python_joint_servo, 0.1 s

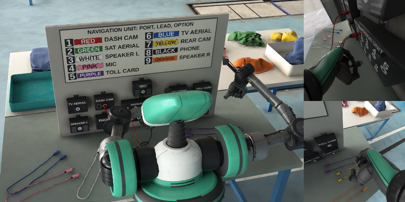R joints 122 91 -86 117 -97 91 -97, 459 -388 263, 11 40 -91, 62 -74 -26, 12, tips 17 28 106, 18 66 107, 6 43 75, -10 40 66, -21 39 60. L joints 98 -8 -101 64 -118 110 -13, 565 -37 78, 39 1 -92, 0 -100 -1, 6, tips 18 -32 107, 19 -61 108, 7 -45 62, -11 -44 55, -22 -43 50. Torso joints 205. Base. Camera -889 367 1272, 79 -23 -57, -25 -97 3
right.servo_j([2.122, 1.583, -1.507, 2.035, -1.698, 1.588, -1.691])
right.gripper.move(0.012)
right.move_thumb(0.017, 0.028, 0.106)
right.move_index(0.018, 0.066, 0.107)
right.move_middle(0.006, 0.043, 0.075)
right.move_ring(-0.010, 0.040, 0.066)
right.move_little(-0.021, 0.039, 0.060)
left.servo_j([1.719, -0.133, -1.760, 1.119, -2.057, 1.922, -0.233])
left.gripper.move(0.006)
left.move_thumb(0.018, -0.032, 0.107)
left.move_index(0.019, -0.061, 0.108)
left.move_middle(0.007, -0.045, 0.062)
left.move_ring(-0.011, -0.044, 0.055)
left.move_little(-0.022, -0.043, 0.050)
torso.move(0.205)
base.move(0.000, 0.000, 0.000)

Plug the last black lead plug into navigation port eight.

right.move_thumb(0.017, 0.027, 0.106)
right.move_index(0.017, 0.066, 0.107)
right.move_ring(-0.010, 0.041, 0.065)
left.servo_j([1.717, -0.148, -1.764, 1.082, -2.058, 1.918, -0.246])
left.gripper.move(0.000)
left.move_thumb(0.019, -0.041, 0.102)
left.move_index(0.020, -0.051, 0.103)
left.move_little(-0.022, -0.042, 0.051)
